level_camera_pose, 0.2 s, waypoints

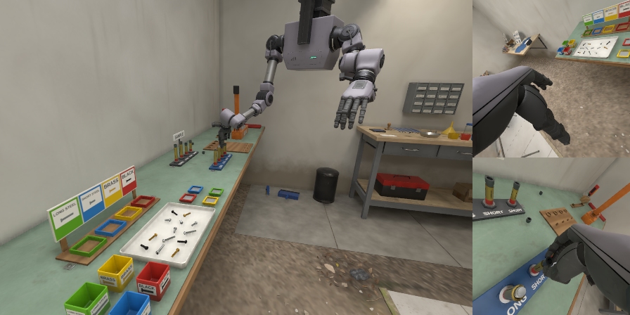R -84 369 1395, 1 100 0, -22 0 98, 16, tips 15 31 124, 22 62 125, 5 61 125, -12 43 56, -28 40 51. L 365 110 738, 0 100 0, 66 0 75, 96, tips 15 12 123, 26 -105 124, 5 -106 125, -16 -106 122, -40 -102 103. Base. Camera 464, 1 31 95, 100 -2 0
R479592599501600500478500598016t500500500i500500500m500500500r500500500l500500500 L591528435500600500566500575096t500500500i500500500m500500500r500500500l500500500 B500500500

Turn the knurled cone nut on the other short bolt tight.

R479593599501600500438500579023t500497500i500503500m500504500r500499500
